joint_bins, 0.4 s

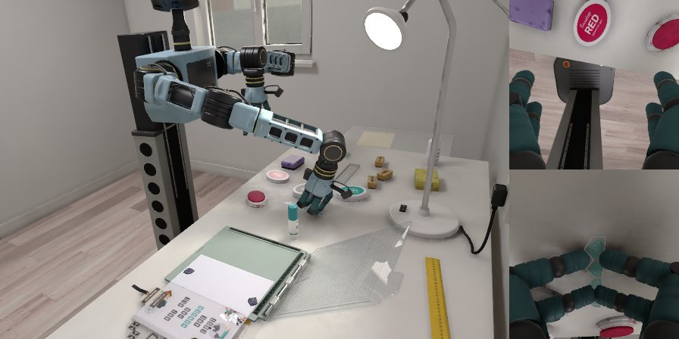R joints 82 21 -112 36 -66 83 -59, 561 -247 0, -26 9 -96, -32 -95 0, 7, tips 19 -11 110, 19 12 110, -19 6 107, -19 -6 107. L joints 86 4 -78 102 -91 102 7, 341 -69 194, 0 0 -100, 0 -100 0, 112, tips 19 66 131, 19 -66 131, -19 -66 131, -19 66 131. Torso joints 625. Camera 740 -1108 535, -34 84 -41, 94 35 -6

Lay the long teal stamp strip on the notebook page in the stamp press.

130 131 128 133 128 128 130 0 128 128 128 128 128 128 128 128 128 128 128 128 128 128 128 128 128 128 128 255 128 128 128 128 128 128 128 128 128 128 128 128 128
